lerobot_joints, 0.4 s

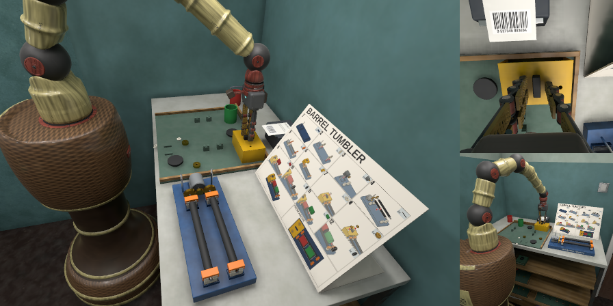R joints 10 21 43 64 -1 51 -15, 677 -121 95, 0 -1 -100, 9 -100 1, 31. Torso joints 265. Base. Camera 448 -859 604, 17 77 -62, 98 -18 4
{"j1.pos": 10.5, "j2.pos": 21.3, "j3.pos": 43.5, "j4.pos": 63.9, "j5.pos": -0.6, "j6.pos": 50.8, "j7.pos": -15.4, "grip.pos": 24, "t1.pos": 264.9, "forward.pos": 0.0, "left.pos": 0.0, "turn_left.pos": 0.0}

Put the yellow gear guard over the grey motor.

{"j1.pos": 10.5, "j2.pos": 21.5, "j3.pos": 43.7, "j4.pos": 63.9, "j5.pos": -0.6, "j6.pos": 50.2, "j7.pos": -15.4, "grip.pos": 0, "t1.pos": 265.0, "forward.pos": 0.0, "left.pos": 0.0, "turn_left.pos": 0.0}
